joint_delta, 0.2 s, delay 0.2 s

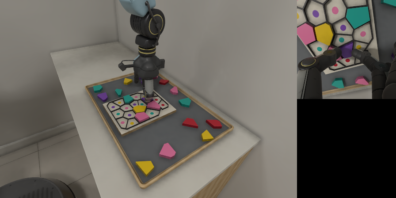R joints 5 50 9 99 -13 31 -62, 743 16 60, 0 0 -100, 28 96 0, 22, tips 0 -23 176, 30 112 167, 0 22 177, -30 110 168. Torso joints 581. Camera 508 -448 444, 37 70 -62, 89 -45 2

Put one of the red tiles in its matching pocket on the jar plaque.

R495515530435477555441519t500490501i500513489m500509501r500515489
